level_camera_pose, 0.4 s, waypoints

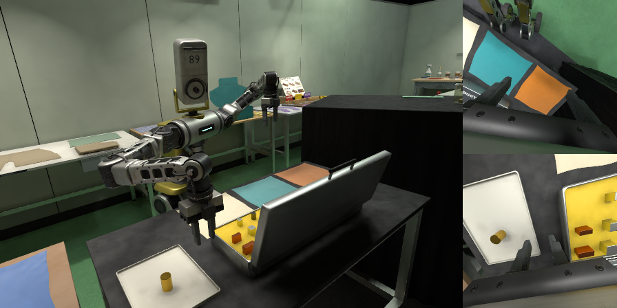R -100 447 644, 0 100 0, 80 0 59, 35. L 180 275 1342, 0 100 0, 53 0 85, 110. Base. Camera 557, -2 31 95, 100 6 0
R475612411500600500580500559035 L545569585500600500553500585110 B500500500

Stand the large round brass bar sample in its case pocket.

R451615395500600500580500559038
